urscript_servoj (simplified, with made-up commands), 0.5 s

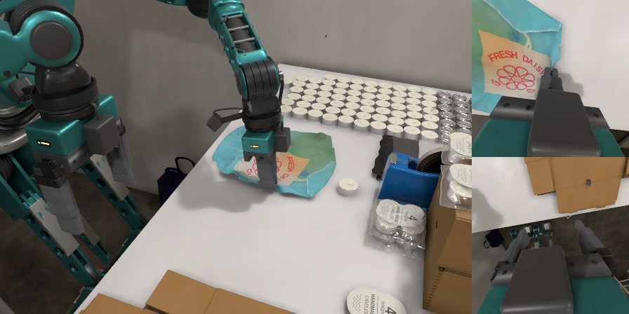R joints 89 60 -82 112 -92 94 -129, 433 -265 176, 9 -1 -100, 0 -100 1, 94. L joints 80 9 -99 61 80 -71 55, 566 43 18, 14 0 -99, 1 -100 0, 3. Torso joints 103. Camera 747 -584 527, -30 76 -57, 93 37 1
right: servoj([1.5475, 1.0540, -1.4330, 1.9512, -1.6102, 1.6331, -2.2490])
right: rq_move(0)
left: servoj([1.4002, 0.1656, -1.7300, 1.0635, 1.3910, -1.2448, 0.9676])
left: rq_move(247)
set_torso([0.103])

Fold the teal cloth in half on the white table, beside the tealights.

left: servoj([1.4114, 0.1235, -1.7530, 1.0248, 1.4157, -1.2367, 0.9791])
left: rq_move(244)
